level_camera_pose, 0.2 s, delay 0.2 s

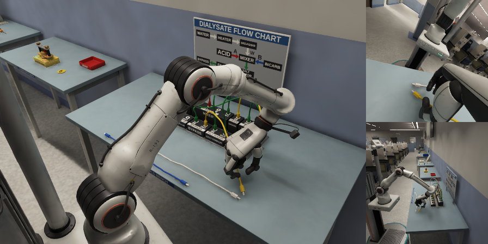R 178 781 762, 0 100 -5, -93 -2 -36, 9, tips 24 45 155, 25 89 156, 9 62 106, -14 58 94, -30 55 85. Base. Camera 836, -3 57 82, 100 5 0
R544695441500600495407498464009t500500500i500500500m500500500r500500500l500500500 B500500500

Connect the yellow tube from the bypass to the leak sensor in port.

R545697441501600496407500464009t500499500m500500499r500500499
